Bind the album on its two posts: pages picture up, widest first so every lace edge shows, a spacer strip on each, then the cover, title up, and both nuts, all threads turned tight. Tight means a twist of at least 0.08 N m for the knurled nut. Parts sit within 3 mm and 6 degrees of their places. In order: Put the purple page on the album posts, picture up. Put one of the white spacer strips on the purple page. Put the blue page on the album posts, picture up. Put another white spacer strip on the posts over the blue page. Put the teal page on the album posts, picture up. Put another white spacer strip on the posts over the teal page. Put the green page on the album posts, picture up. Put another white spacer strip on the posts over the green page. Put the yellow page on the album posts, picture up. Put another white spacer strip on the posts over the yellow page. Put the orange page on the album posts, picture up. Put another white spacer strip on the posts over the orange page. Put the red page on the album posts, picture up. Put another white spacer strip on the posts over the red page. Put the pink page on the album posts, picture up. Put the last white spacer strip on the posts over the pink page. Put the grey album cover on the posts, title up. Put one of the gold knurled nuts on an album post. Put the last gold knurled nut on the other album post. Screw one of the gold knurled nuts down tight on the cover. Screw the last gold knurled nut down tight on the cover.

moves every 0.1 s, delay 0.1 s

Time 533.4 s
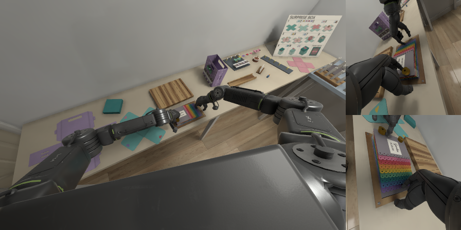C561 R546669354511599494409512540021t513516604i513562606m505537562r491533556l482533550e600587296 L503661327500600500441500419029t513487604i512427605m505464563r492466556l482467550e422606276 E488560

L507500498i500506500
L507500497i500505500
Ri499506500 L506500495
L504500493i501504500
L503499492i501504500
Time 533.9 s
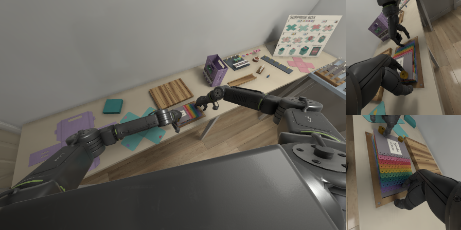C561 R546669354511599494409513540021t513516604i513563605m505537562r491533556l482533550e600587296 L506661326500600500441500419026t513487604i512433605m505464563r492466556l482467550e424607276 E488560

L502499492
L500500492i501505500
Ri500505501 L498500492
L497500492i500505500
L495500493i500505500
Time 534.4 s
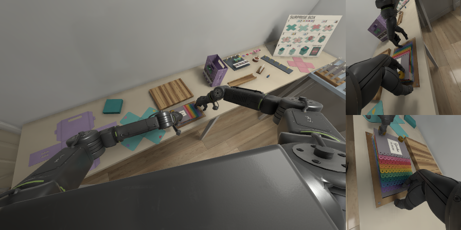C561 R546669354511599494409513539022t513516604i513563605m505537562r491533556l482533550e600587296 L507661323501600500441501419026t513487604i513433605m505464563r492466556l482467550e424608275 E488560

L494500494i500505500
L493500495
L492500495i499504500
Ri500505501 L492500497
L492500499
